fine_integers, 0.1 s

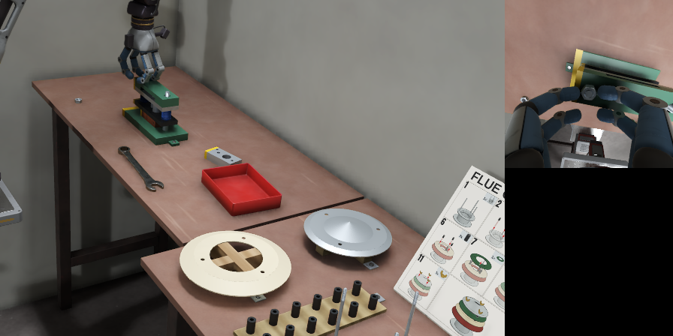R 825 186 978, 0 0 -100, 25 -97 0, 22, tips 18 -19 131, 18 20 130, -18 19 131, -18 -19 130. Camera 25 -1435 1650, 54 71 -45, 83 -55 10
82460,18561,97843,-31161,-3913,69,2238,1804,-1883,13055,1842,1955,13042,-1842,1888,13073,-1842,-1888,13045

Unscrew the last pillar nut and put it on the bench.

82499,19394,97741,-31185,3479,199,1608,1805,-1649,13055,1842,1538,13038,-1842,1397,13072,-1842,-1398,13044
